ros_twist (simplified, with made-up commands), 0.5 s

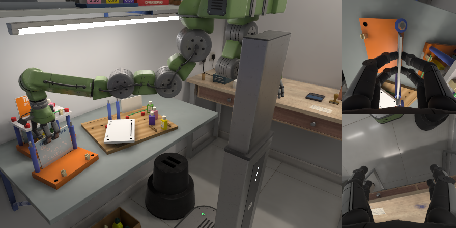R 11 -591 127, 0 0 -100, 97 -24 0, 126, tips 18 -74 147, 18 74 147, -18 74 147, -18 -74 147. L 481 605 139, 4 -4 -100, 98 20 3, 0, tips 18 8 144, 18 -6 143, -18 -6 143, -18 7 144. Base. Camera -438 958 677, 57 -70 -44, -77 -64 2

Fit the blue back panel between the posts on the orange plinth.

right_twist: {linear: {x: 0.000, y: 0.000, z: 0.000}, angular: {x: 0.00, y: 0.00, z: 0.00}}
right_gripper: {position: 0.126}
right_thumb: {thumb_x: 0.000, thumb_y: 0.000, thumb_z: 0.000}
right_index: {index_x: 0.000, index_y: 0.000, index_z: 0.000}
right_middle: {middle_x: 0.000, middle_y: 0.000, middle_z: 0.000}
right_ring: {ring_x: 0.000, ring_y: 0.000, ring_z: 0.000}
left_twist: {linear: {x: 0.002, y: 0.000, z: -0.003}, angular: {x: 0.00, y: 0.00, z: 0.00}}
left_gripper: {position: 0.000}
left_thumb: {thumb_x: 0.000, thumb_y: 0.000, thumb_z: 0.000}
left_index: {index_x: 0.000, index_y: 0.000, index_z: 0.000}
left_middle: {middle_x: 0.000, middle_y: 0.000, middle_z: 0.000}
left_ring: {ring_x: 0.000, ring_y: 0.000, ring_z: 0.000}
cmd_vel: {linear: {x: 0.000, y: 0.000}, angular: {z: 0.000}}
